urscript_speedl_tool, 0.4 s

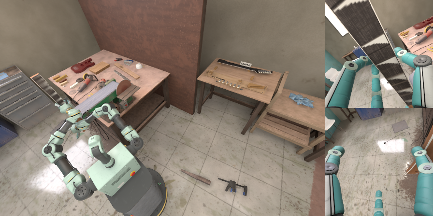R -972 1019 698, -82 55 16, 55 68 48, 142, tips 0 -82 147, 69 40 148, -72 41 147. L -947 743 785, -83 0 56, 56 -1 83, 36, tips 0 43 149, 9 -15 148, -10 -15 148. Base. Camera 2022, -8 75 66, 99 11 0

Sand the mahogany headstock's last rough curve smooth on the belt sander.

speedl(in_tool([-0.002, -0.005, 0.001, 0.00, 0.00, 0.00]), a=5) # right
rq_move(0) # right
set_thumb([0.000, 0.000, 0.000]) # right
set_index([0.006, 0.002, -0.005]) # right
set_middle([0.000, 0.000, 0.000]) # right
speedl(in_tool([0.001, 0.000, 0.001, 0.00, 0.00, 0.00]), a=5) # left
rq_move(216) # left
set_thumb([0.000, 0.000, 0.000]) # left
set_index([0.000, 0.000, 0.000]) # left
set_middle([0.000, 0.000, 0.000]) # left
set_base([0.000, 0.000, 0.000])
